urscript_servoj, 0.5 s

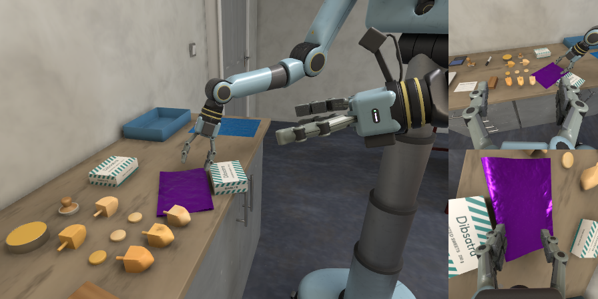R joints 23 5 62 7 -60 -72, 585 -279 974, 41 3 -91, 85 -37 37, 59. L joints 12 7 96 65 -62 116, 564 114 1212, 58 -75 -32, -80 -59 -10, 104. Torso joints 745. Camera 835 435 1368, -40 -81 -42, -89 45 -3
servoj([0.3935, 0.0839, 1.0762, 0.1276, -1.0515, -1.2536]) # right
rq_move(110) # right
servoj([0.2012, 0.1307, 1.6668, 1.1333, -1.0749, 2.0292]) # left
rq_move(0) # left
set_torso([0.745])

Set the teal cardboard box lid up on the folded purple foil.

servoj([0.3308, 0.2149, 1.1785, 0.4950, -1.2048, -1.3673]) # right
rq_move(66) # right
servoj([0.3965, 0.0357, 1.4773, 1.2586, -1.4052, 1.8967]) # left
